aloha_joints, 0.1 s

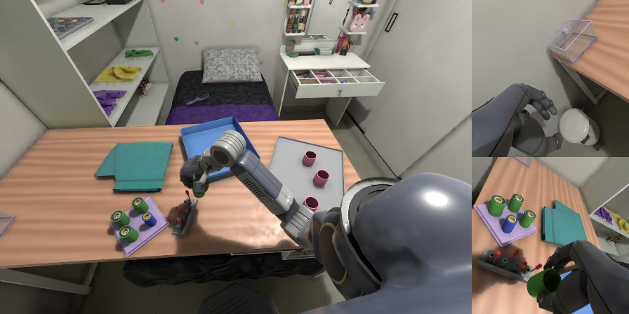R joints 27 29 -47 110 31 -91 -6, 453 -66 147, -1 -1 -100, 75 66 -1, 34, tips 15 21 124, 24 70 125, 6 71 125, -10 42 57, -22 41 52. L joints 85 26 -44 118 10 -100 19, 342 495 166, 0 0 -100, -61 -80 0, 29, tips 14 -25 124, 24 -69 125, 6 -69 125, -10 -40 66, -21 -39 60. Torso joints 656. Base. Head -26 49. Camera 103 -34 665, 59 -29 -75, -44 -90 0
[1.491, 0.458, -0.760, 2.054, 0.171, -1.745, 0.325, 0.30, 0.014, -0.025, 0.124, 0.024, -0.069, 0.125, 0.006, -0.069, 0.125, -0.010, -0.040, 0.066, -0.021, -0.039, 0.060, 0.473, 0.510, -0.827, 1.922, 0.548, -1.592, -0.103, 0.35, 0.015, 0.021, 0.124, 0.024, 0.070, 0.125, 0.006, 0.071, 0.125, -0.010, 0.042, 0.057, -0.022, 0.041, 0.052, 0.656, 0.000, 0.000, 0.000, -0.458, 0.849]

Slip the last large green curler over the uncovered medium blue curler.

[1.491, 0.458, -0.759, 2.054, 0.172, -1.745, 0.325, 0.30, 0.014, -0.025, 0.124, 0.024, -0.069, 0.125, 0.006, -0.069, 0.125, -0.010, -0.040, 0.066, -0.021, -0.039, 0.060, 0.326, 0.586, -0.838, 1.832, 0.571, -1.535, -0.058, 0.20, 0.015, 0.033, 0.122, 0.024, 0.064, 0.124, 0.006, 0.065, 0.124, -0.010, 0.043, 0.056, -0.021, 0.042, 0.051, 0.656, 0.000, 0.000, 0.000, -0.458, 0.849]
